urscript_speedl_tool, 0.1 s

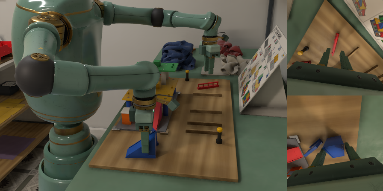R -12 488 812, -1 100 0, -9 0 -100, 60. L 272 439 1334, 0 100 0, 25 0 -97, 32. Base. Camera 1338, -2 38 92, 100 4 0

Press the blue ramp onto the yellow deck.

speedl(in_tool([0.001, 0.001, 0.003, 0.00, 0.00, 0.00]), a=5) # right
rq_move(199) # right
speedl(in_tool([0.000, 0.000, 0.000, 0.00, 0.00, 0.00]), a=5) # left
rq_move(181) # left
set_base([0.000, 0.000, 0.00])
